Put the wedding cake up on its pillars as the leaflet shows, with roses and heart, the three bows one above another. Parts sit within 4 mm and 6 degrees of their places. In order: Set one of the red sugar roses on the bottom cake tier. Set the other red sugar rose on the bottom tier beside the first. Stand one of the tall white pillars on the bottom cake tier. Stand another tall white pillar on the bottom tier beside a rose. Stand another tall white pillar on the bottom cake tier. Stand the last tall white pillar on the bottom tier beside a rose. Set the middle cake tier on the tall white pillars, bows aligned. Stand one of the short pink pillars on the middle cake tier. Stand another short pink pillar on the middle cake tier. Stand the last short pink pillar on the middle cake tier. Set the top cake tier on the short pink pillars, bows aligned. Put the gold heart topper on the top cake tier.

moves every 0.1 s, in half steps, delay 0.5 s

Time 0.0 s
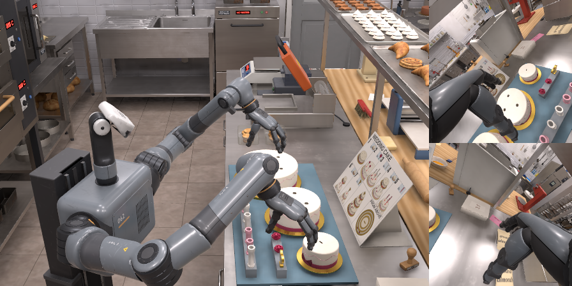C526 R549699516500600500593500462096t517487622i529606624m506607625r482607621e465680465 L543695640500600500407500536096t517513622i529394623m506393625r482393621e463708681

hold
E510495
E535482
E569465
E599450
E614442
E611443
E589454
E555472
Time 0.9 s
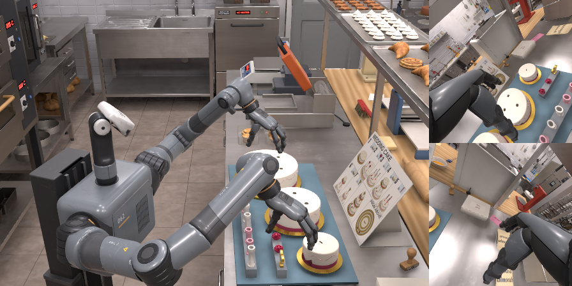C526 R549699516500600500593500462096t517487622i529606624m506607625r482607621e465680465 L543695640500600500407500536096t517513622i529394623m506393625r482393621e463708681

hold
hold
hold
hold
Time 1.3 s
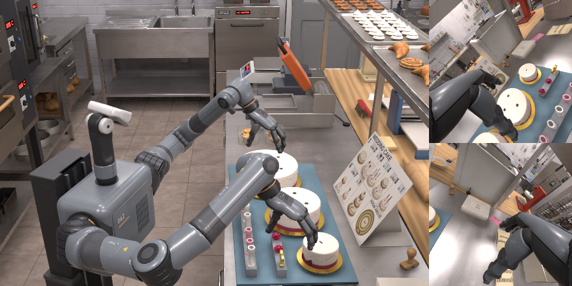C526 R549699516500600500593500462096t517487622i529606624m506607625r482607621e465680465 L543695640500600500407500536096t517513622i529394623m506393625r482393621e463708681

hold
hold
R500498500 L500498500
R500492500e500492500 L500492500e500492500
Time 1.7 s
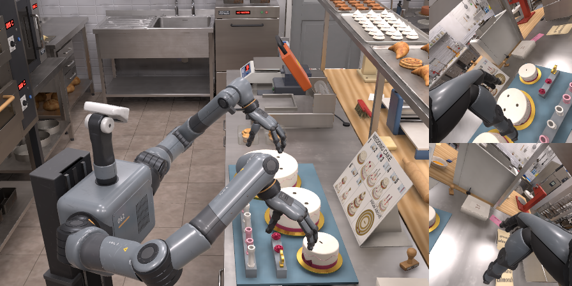C526 R549699516500600500593500462096t517487622i529606624m506607625r482607621e465680465 L543695640500600500407500536096t517513622i529394623m506393625r482393621e463708681

R500478500e500478500 L500478500e500478500
R498464501e500464500 L499464498e500464500
R497454499e500456500 L497454499e502456499
R497444499e501450502 L498444501e504450500
R500446500e501452502 L500446500e502450499
R500452500e501454502 L500452500e500452500
R502458499e500456500 L500458500e500458500
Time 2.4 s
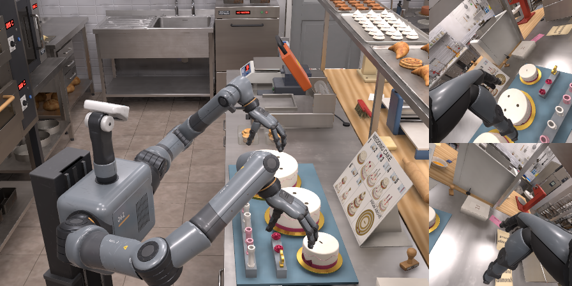C526 R549697516500600500593500462096t517487622i529606624m506607625r482607621e465678466 L543693640500600500407500536096t517513622i529394623m506393625r482393621e464706681

R500458500e500456500 L500458500e500458500
R500460500e500458500 L499460498e498458501
R500460500e500460500 L497460499e498460501
R499460498e500460500 L498460501e500462500
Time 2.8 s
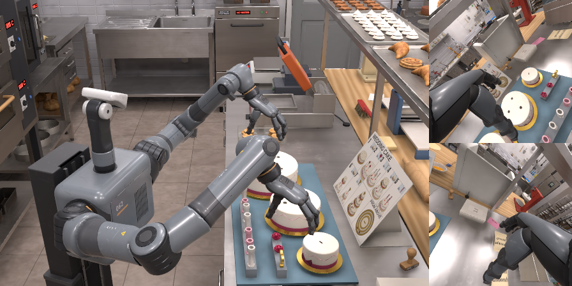C526 R548686516500600501593500462096t517487622i529606624m506607625r482607621e466668466 L543681640500600500407500536096t517513622i529394623m506393625r482393621e464696681

R498460501e500460500 L500460500e500462500
R500466500e499464498 L500466500e498464501
R500476500e500470496 L500476500e496472500
L500490500e496486500
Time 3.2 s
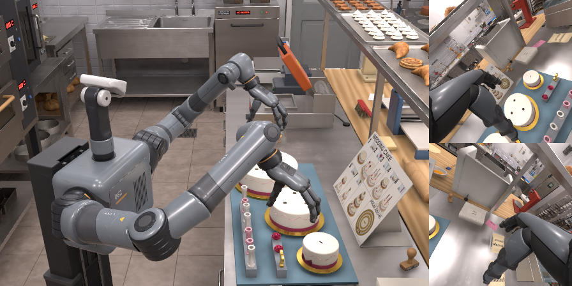C526 R549676516500600500593500462096t517487622i529606624m506607625r482607621e465658466 L543672639500600500407500536096t517513622i529394623m506393625r482393621e464686681

hold
hold
hold
hold
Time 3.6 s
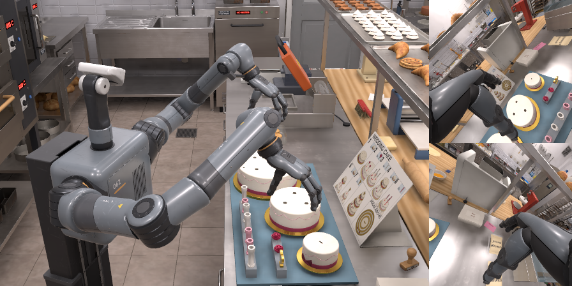C526 R549668516500600500593500462096t517487622i529606624m506607625r482607621e465650466 L543664640500600500407500536096t517513622i529394623m506393625r482393621e464678681

hold
B500500503
B500500508
B500500516
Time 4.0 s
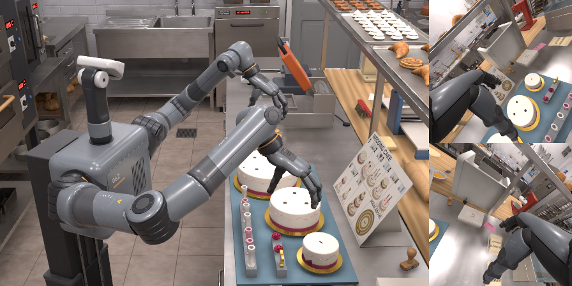C526 R549667516500600500593500462096t517487622i529606623m506607625r482607621e465648465 L543663640500600500407500536096t517513622i529394623m506393625r482393621e463676681

B500500523
R500498504 B500500528
B500500533
L497500503 B500500539
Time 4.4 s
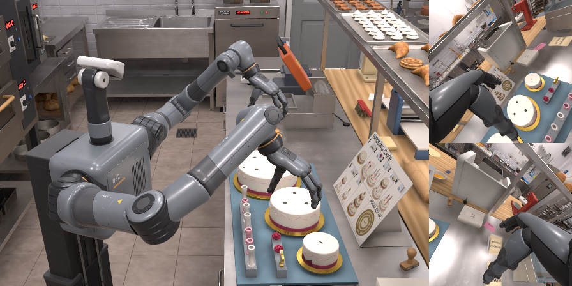C526 R549667517500600501593500463096t517487622i529606623m506607625r482607621e466648465 L542663640500600500407500536096t517513622i529394623m506393625r482393621e463676681

B500500544
L498498501 B500500549
B500500554
R500500502 B500500559
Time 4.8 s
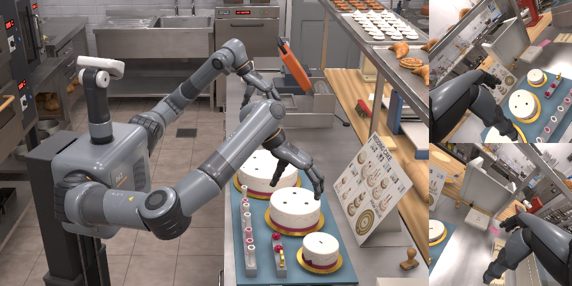C526 R552667527500600501595500469096t517487622i529606623m506607625r482607621e472648469 L537663649500600500404500529096t517513622i529394623m506393625r482393621e456676684

L498500502 B500500563
R498498502 B500500567
B500500571
B500500575
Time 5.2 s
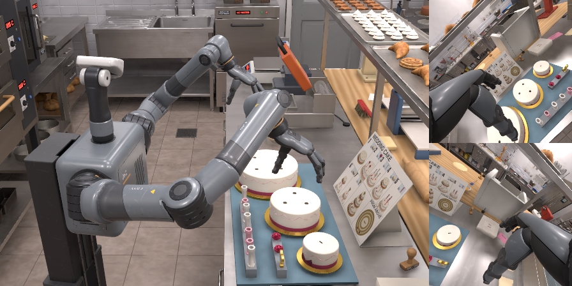C526 R556667547500600501598500483096t517487622i529606623m506607625r482607621e483648478 L524663666500600500401500516096t517513622i529394623m506393625r482393621e440676689

R498500500 B500500578
B500500580
B500500583
B500500585
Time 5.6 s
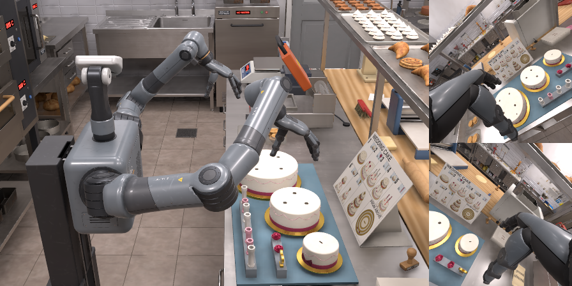C526 R557667576500600500600500502096t517487622i529606623m506607625r482607621e498648494 L503663687500600500400500497096t517513622i529394623m506393625r482393621e417676693

B500500586
R498498499 B500500586
B500500587
B500500588
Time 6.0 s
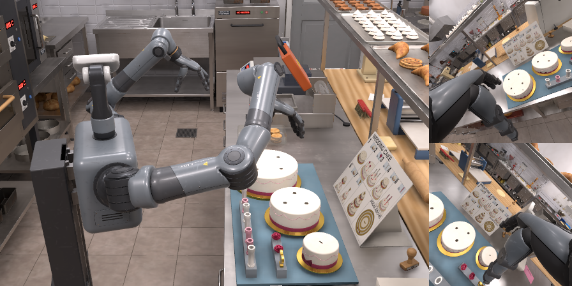C526 R550667611500600500597500525096t517487622i529606623m506607625r482607621e512648517 L472663706500600500404500474096t517513622i529394623m506393625r482393621e388676692

B500500587
B500500586
B500500584
B500500583
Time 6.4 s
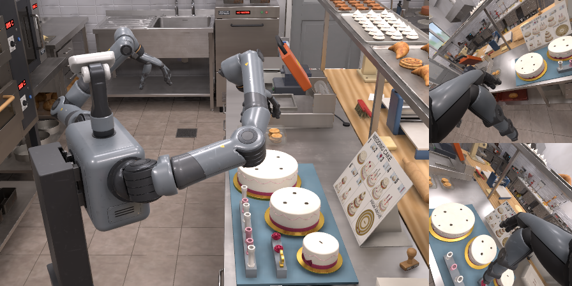C526 R534667646500600500587500549096t517487622i529606623m506607625r482607621e521648545 L434663718500600500413500450096t517513622i529394623m506393625r482393621e356676683

B500500581
B500500578
B500500575
B500500571
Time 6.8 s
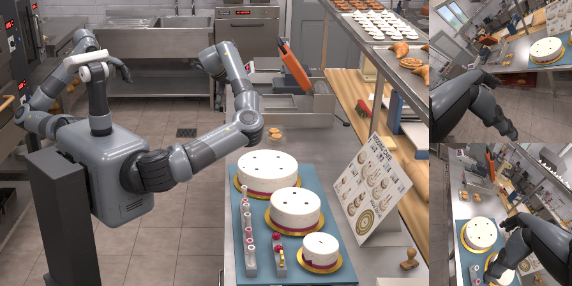C526 R509667676500600500572500569096t517487622i529606623m506607625r482607621e522648575 L394663720500600500429500430096t517513622i529394623m506393625r482393621e328676666

B500500567
B500500563
B500500559
R504500498 B500500554
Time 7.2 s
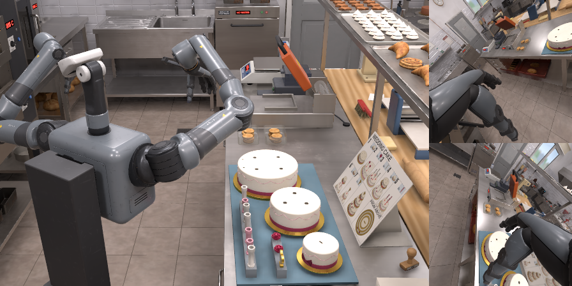C526 R480667697500600500553500585096t517487622i529606623m506607625r482607621e517648603 L358663712500600500448500415096t517513622i529394623m506393625r482393621e306676644

B500500548
B500500543
B500500538
B500500533
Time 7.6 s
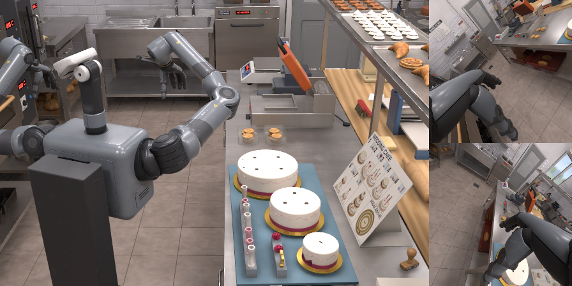C526 R452667709500600500536500593096t517487622i529606623m506607625r482607621e507648624 L330663700500600500466500406096t517513622i529394623m506393625r482393621e292676622

L502500501 B500500527
R502500500 B500500521
B500500514
R504500499 L504498501 B500500508
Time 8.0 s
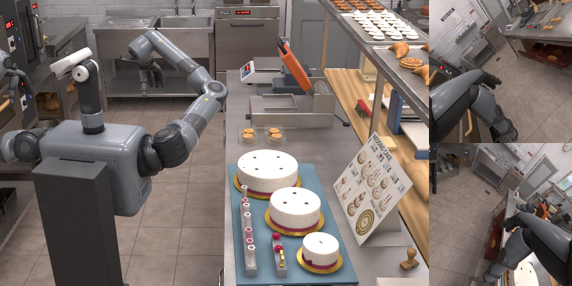C526 R432667714500600500522500598096t517487622i529606623m506607625r482607621e497648639 L311663687500600500480500402096t517513622i529394623m506393625r482393621e285676604

B501500503
B507500500
R502500502 B516500499
B527500499
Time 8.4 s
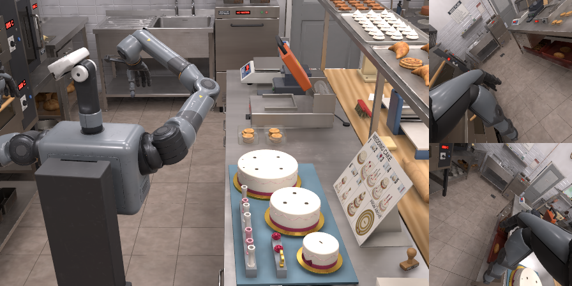C526 R420667715500600500514500599096t517487622i529606623m506607625r482607621e490648646 L302663680500600500487500401096t517513622i529394623m506393625r482393621e282676594

B537500500
B546500500
B553500500
B558500500
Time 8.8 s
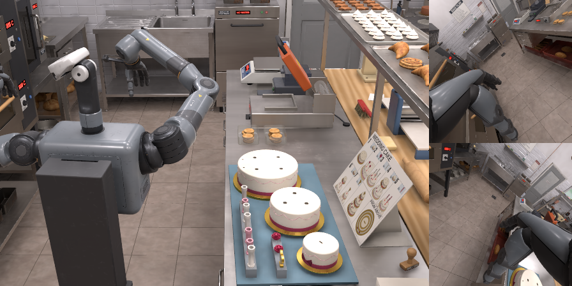C526 R420666716500600500513500599096t517487622i529606624m506607625r482607621e490648648 L302662680500600500488500401096t517513622i529394623m506393625r482393621e282676593

B561500500
B563500500
B564500500
B563500500
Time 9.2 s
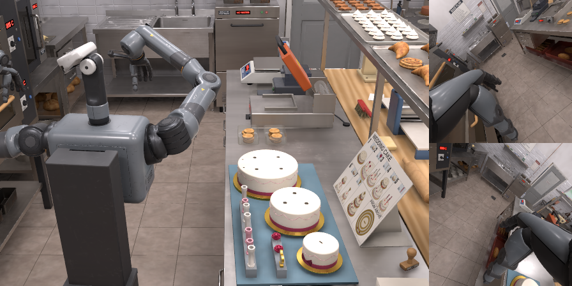C526 R422667734500600500514500599096t517487622i529606623m506607625r482607621e492648663 L304663697500600500488500401096t517513622i529394623m506393625r482393621e284676608

B560500500
B555500500
B548500500
B540500501
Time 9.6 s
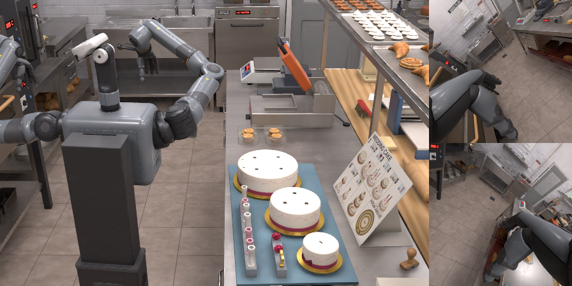C526 R426667760500600500514500599096t517487622i529606623m506607625r482607621e495648689 L308663724500600500488500401096t517513622i529394623m506393625r482393621e287676634

B531500501
B521500500
B511500500
B503500498
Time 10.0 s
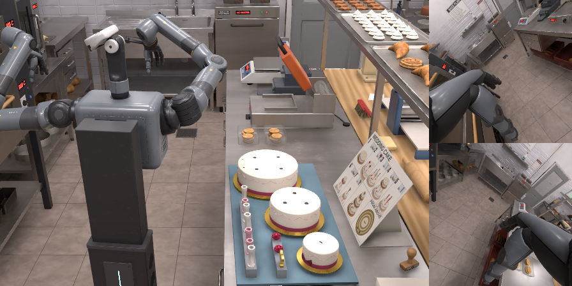C526 R429667786499600500514500599096t517487622i529606623m506607625r482607621e498648715 L311663750500600499488499401096t517513622i529394623m506393625r482393621e290676659

B500500492
B499500484
B500500475
R505502505 B500500467
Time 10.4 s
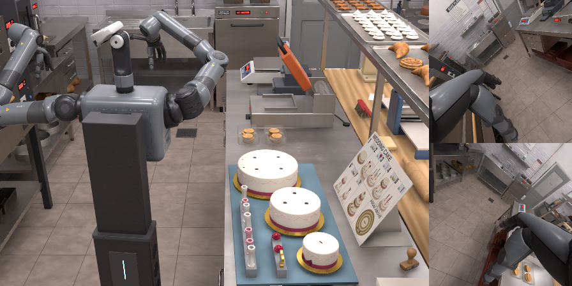C526 R430667798499600500513500599096t517487622i529606623m506607625r482607621e500648729 L312663762500600499488499401096t517513622i529394623m506393625r482393621e292676673

L506500507 B500500459
B500500453
R503498497 B500500447
R503498495 B500500442
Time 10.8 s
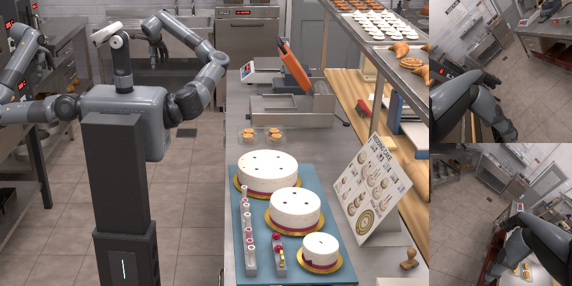C526 R434666796500600500516500599096t517487622i529606623m506607625r482607621e502648728 L315663763500600500485500401096t517513622i529394623m506393625r482393621e293676677

L501500497 B500500436
L503500501 B500500431
B500500426
B500500423
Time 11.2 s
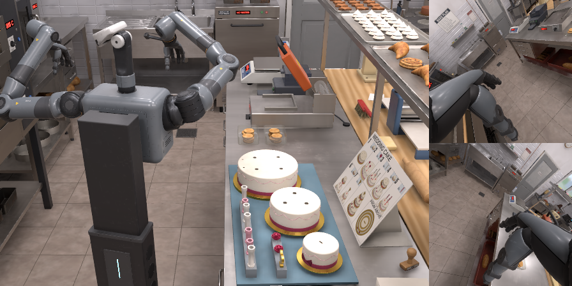C526 R451667795500600500527500596096t517487622i529606623m506607625r482607621e511648718 L329663775500600500475500403096t517513622i529394623m506393625r482393621e297676691

R502500496 B500500420
L502498496 B500500417
B500500415
B500500415
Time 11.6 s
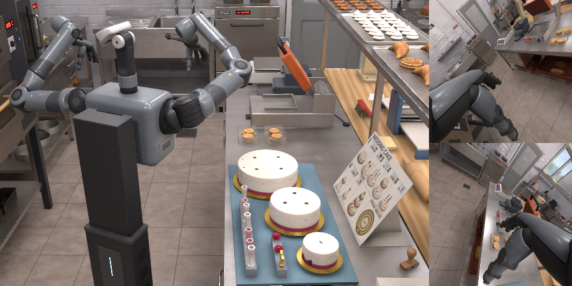C526 R481667784500600500547500588096t517487622i529606623m506607625r482607621e522648699 L358663791500600500455500411096t517513622i529394623m506393625r482393621e307676713

B500500416
L500500500 B500500416
B500500417
B500500420
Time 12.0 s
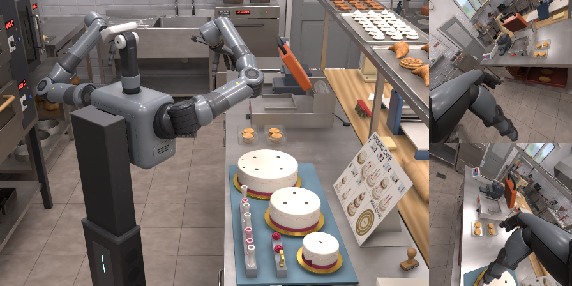C526 R512667765500600500567500575096t517487622i529606623m506607625r482607621e531648673 L394663801500600500435500424096t517513622i529394623m506393625r482393621e326676737

B500500423
B500500427
B500500432
B500500437
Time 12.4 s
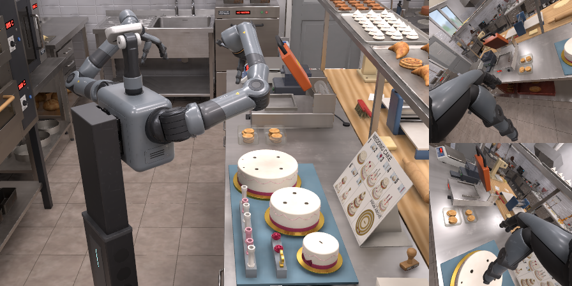C526 R538667737500600500583500556096t517487622i529606623m506607625r482607621e534648643 L433663802500600500418500443096t517513622i529394623m506393625r482393621e351676757

L498500501 B500500443
L496500501 B500500449
R500498502 B500500456
B500500463
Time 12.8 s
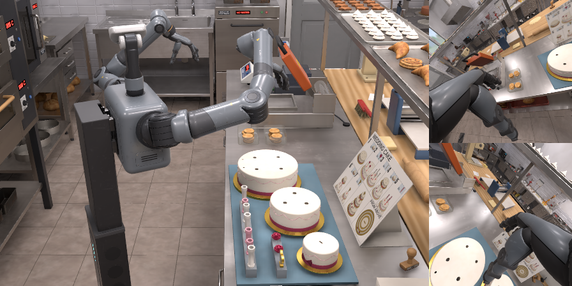C526 R555667708500600500594500535096t517487622i529606623m506607625r482607621e530648617 L468663794500600500407500463096t517513622i529394623m506393625r482393621e378676770

R498500502 B500500470
R498500502 L498500502 B500500478
B500500486
R498500504 L496500502 B500500494
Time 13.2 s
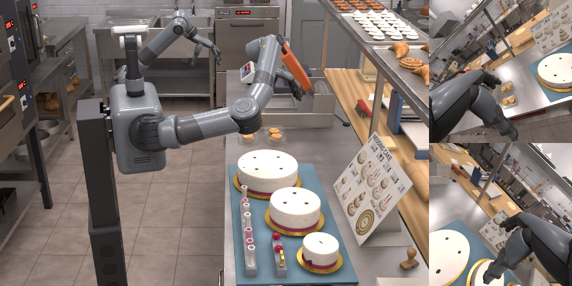C526 R563667684500600501598500519096t517487622i529606623m506607625r482607621e523648598 L491663784500600500402500479096t517513622i529394623m506393625r482393621e400676775

hold
L498500502
R500498500
hold
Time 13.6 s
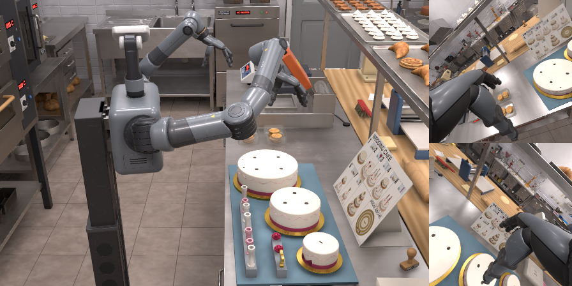C526 R566667672500600501599500511096t517487622i529606623m506607625r482607621e517648588 L502663777500600500401500487096t517513622i529394623m506393625r482393621e412676776

hold
E499500
E490502
E469507
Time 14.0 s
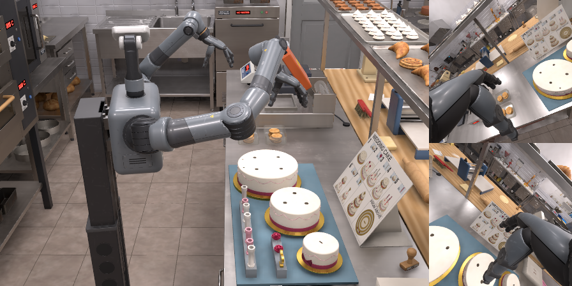C526 R566667672500600500599500510096t517487622i529606623m506607625r482607621e517648587 L502663777500600500401500488096t517513622i529394623m506393625r482393621e413676776

E441514
E411521
E383528
E361533
E345537
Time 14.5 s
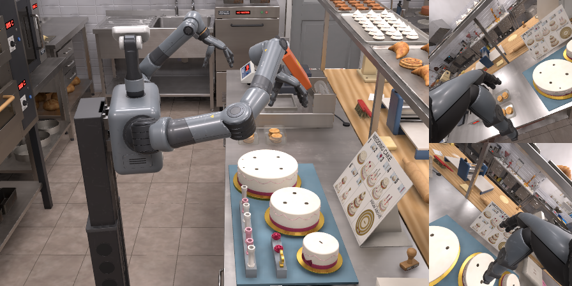C526 R566667671500600500599500511096t517487622i529606623m506607625r482607621e517648587 L502663777500600500401500488096t517513622i529394623m506393625r482393621e413676776

E337539
E337539
E344538
E359534
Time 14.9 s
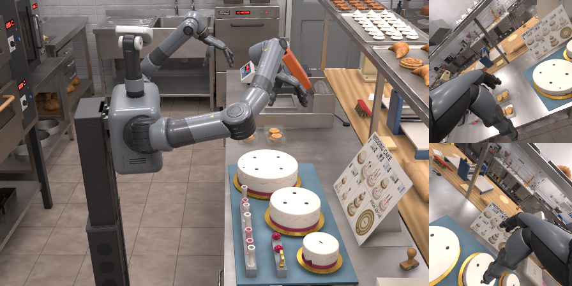C526 R566667672500600500599500511096t517487622i529606623m506607625r482607621e517648587 L502663777500600500401500488096t517513622i529394623m506393625r482393621e413676776

E381529
E409522
E442514
hold
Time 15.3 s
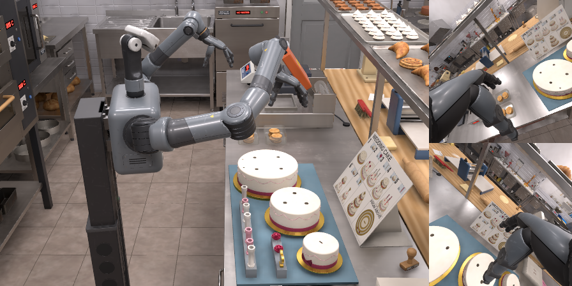C526 R566667672500600500599500511096t517487622i529606623m506607625r482607621e517648587 L502663777500600500401500488096t517513622i529394623m506393625r482393621e413676776

hold
hold
hold
hold
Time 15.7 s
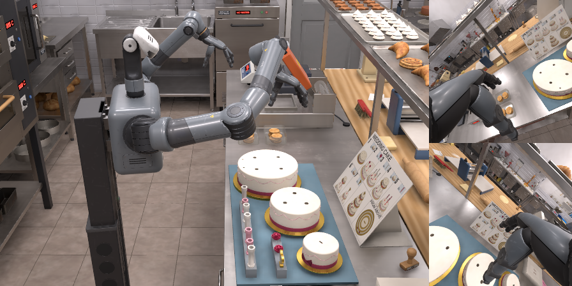C526 R566667671500600500599500511096t517487622i529606623m506607625r482607621e517648587 L502663777500600500401500488096t517513622i529394623m506393625r482393621e413676776

hold
hold
hold
L506502498500502500500
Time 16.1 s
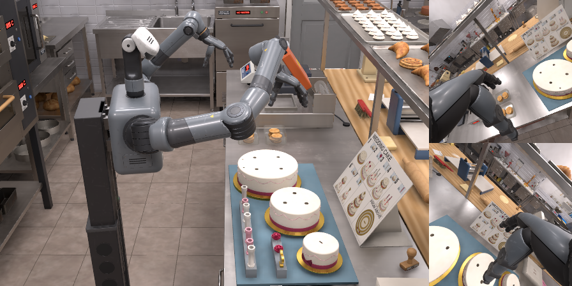C526 R566667671500600500599500511096t517487622i529606623m506607625r482607621e517648587 L502663777500600500401500488096t517513622i529394623m506393625r482393621e413676776

L516504493498506500500
L525506489498510502500e522496505
L533508484496512502500e526496505
L541508480496516502500e532492506
L549510477496518502500e534488506
L553510475496520502500e540484506
L555508473498520502500e538476504
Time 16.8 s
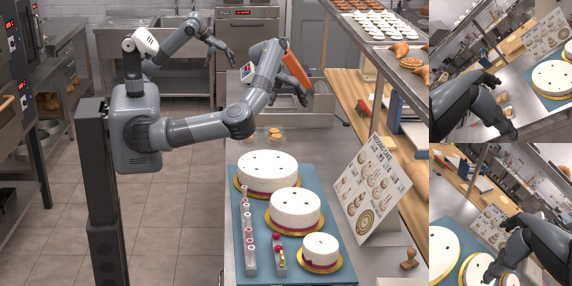C526 R566667672500600500599500511096t517487622i529606623m506607625r482607621e517648587 L505663776500600499400499491096t517513622i529394623m506393625r482393621e414676776

L555512475498518502500e538476504
L555510477498518502500e538470502
L553508483498516502500e538468500
L552502491500514502500e536462498
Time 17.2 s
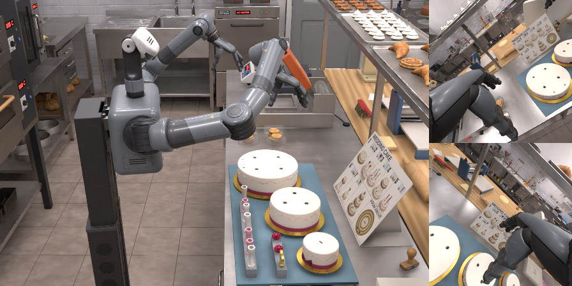C526 R566667672500600500599500511096t517487622i529606623m506607625r482607621e517648587 L514665772497600496400497503096t517513622i529394623m506393625r482393621e421674777

L546504500500512502500e530466496
L541498510502508500500e528464496
L535496520502504498500e516462495
L528494529e508458494
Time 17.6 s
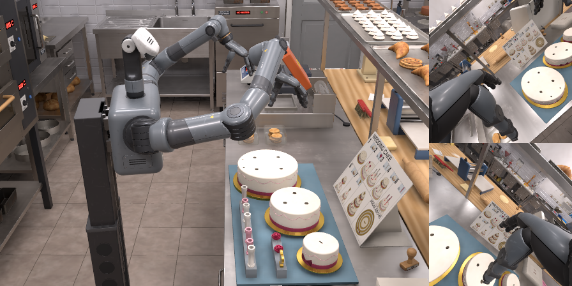C526 R566667671500600500599500511096t517487622i529606623m506607625r482607621e517648587 L526667767494600496402494518096t517513622i529394623m506393625r482393621e429668778

L520492537502498496500e504462494
L514488543504496496500e502466494
L509488548504494496500e494464492
L503486552502492494500e490468493
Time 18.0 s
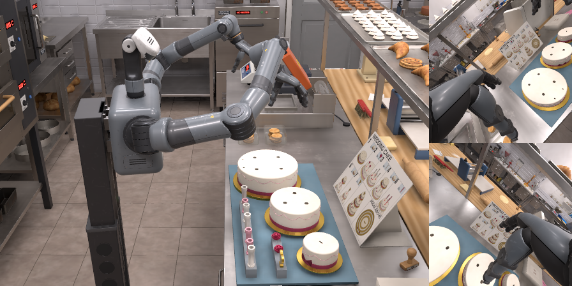C526 R566667672500600500599500511096t517487622i529606623m506607625r482607621e517648587 L536668768492600497403492525096t517513622i529394623m506393625r482393621e436659777

L499486550502492494500e492474494
L494488546502492494500e488478495
L492488542502494494500e490484497
L494490534500494496500e492488496
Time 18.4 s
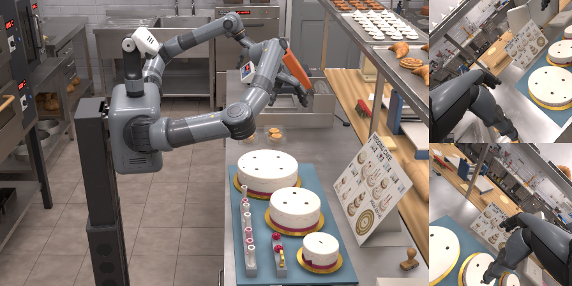C526 R566667672500600500599500511096t517487622i529606623m506607625r482607621e517648587 L540666776494600499403494524096t517513622i529394623m506393625r482393621e438651776

L493494524500494498500
L497496514
L498498506
hold
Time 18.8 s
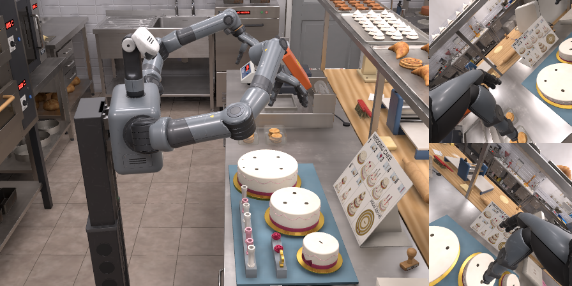C526 R566667672500600500599500511096t517487622i529606623m506607625r482607621e517648587 L539663787498600500402498518096t517513622i529394623m506393625r482393621e436645775

hold
hold
hold
Rr501490501
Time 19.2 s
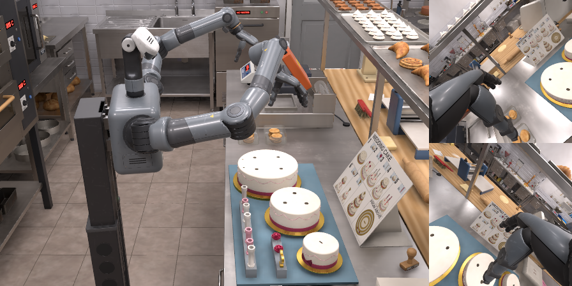C526 R566667672500600500599500511096t517487622i529606623m506607625r482607621e517648587 L538662791499600500401500515096t517513622i529394623m506393625r482393621e435644774

Rr504458495 L500500500
Rr505436468
Rr504446448
Rr501474452
hold
Rr500500492
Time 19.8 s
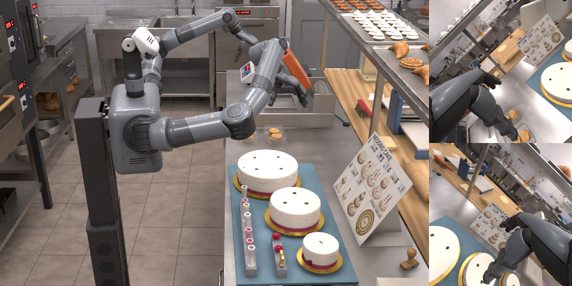C526 R566667672500600500599500511096t517487622i529606623m506607625r483601622e517648587 L538662791500600500401500515096t517513622i529394623m506393625r482393621e435644774

Rr500500497
R497514488500498500500t500506502i499494501m500494500
R494534472500496500500t500511502i499489501m500488500
R491556452500494500500t500512502i499489501m500488500
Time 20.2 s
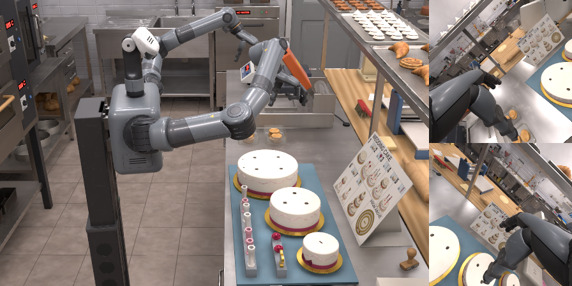C526 R566667672500600500599500511096t517487622i529606623m506607625r487540572e517648587 L539662791499600500401500515096t517513622i529394623m506393625r482393621e435644774

R489572437500492500500t500511500i499488500m500488500
R486582429500490500500t500510500i499488500m500488500
R486584427500490502500t500509500i499489500m500488500
R486584429500490502500t500511500i499491500m500489500
